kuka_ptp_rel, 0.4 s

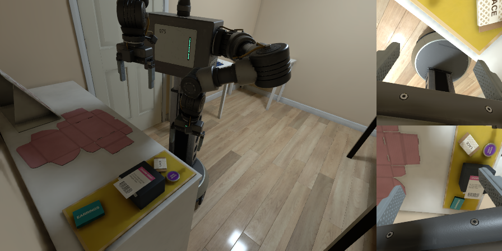R joints 143 -9 -131 101 -31 43 -157, 457 13 1147, 0 0 -100, 0 100 0, 110. L joints 96 31 -118 127 -63 -11 7, 399 202 893, 1 -6 -100, 9 -99 6, 110. Torso joints 767. Base. Camera 995 417 1407, -79 -28 -55, -39 92 9

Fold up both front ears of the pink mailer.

R: PTP_REL {A1 0.13, A2 0.04, A3 0.13, A4 0.20, A5 -0.01, A6 -0.08, A7 0.14}
L: PTP_REL {A1 0.04, A2 0.01, A3 -0.01, A4 0.24, A5 -0.03, A6 -0.12, A7 0.20}
SET_base({forward 0.8, left -0.1, turn_left -13.84})
